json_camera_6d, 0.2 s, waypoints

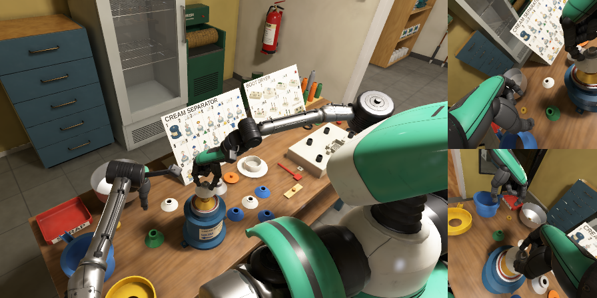R -58 107 818, -12 87 48, -95 -25 21, 13, tips 15 26 124, 15 65 125, 7 44 68, -10 41 60, -22 41 54. L -223 133 769, -6 77 64, 23 64 -74, 36, tips 15 -11 125, 15 -82 125, 6 -43 74, -10 -40 66, -22 -39 60. Camera 1586, 6 -77 -64
{"right": {"position": [-0.058, 0.107, 0.818], "rotation": [-0.305, 0.431, -0.849, -0.945, -0.246, 0.215], "gripper": 0.013, "thumb": [0.015, 0.026, 0.124], "index": [0.015, 0.065, 0.125], "middle": [0.007, 0.044, 0.068], "ring": [-0.010, 0.041, 0.060], "little": [-0.022, 0.041, 0.054]}, "left": {"position": [-0.223, 0.133, 0.769], "rotation": [0.972, -0.105, 0.210, 0.228, 0.635, -0.738], "gripper": 0.036, "thumb": [0.015, -0.011, 0.125], "index": [0.015, -0.082, 0.125], "middle": [0.006, -0.043, 0.074], "ring": [-0.010, -0.040, 0.066], "little": [-0.022, -0.039, 0.060]}}

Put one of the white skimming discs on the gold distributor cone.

{"right": {"position": [-0.060, 0.115, 0.826], "rotation": [-0.306, 0.431, -0.849, -0.945, -0.246, 0.215], "gripper": 0.001, "thumb": [0.015, 0.030, 0.123], "index": [0.015, 0.062, 0.125], "middle": [0.006, 0.044, 0.068], "ring": [-0.010, 0.041, 0.060], "little": [-0.021, 0.040, 0.054]}, "left": {"position": [-0.223, 0.133, 0.769], "rotation": [0.972, -0.105, 0.210, 0.228, 0.635, -0.738], "gripper": 0.037, "thumb": [0.015, -0.011, 0.124], "index": [0.015, -0.082, 0.125], "middle": [0.006, -0.043, 0.074], "ring": [-0.010, -0.040, 0.066], "little": [-0.021, -0.039, 0.060]}}
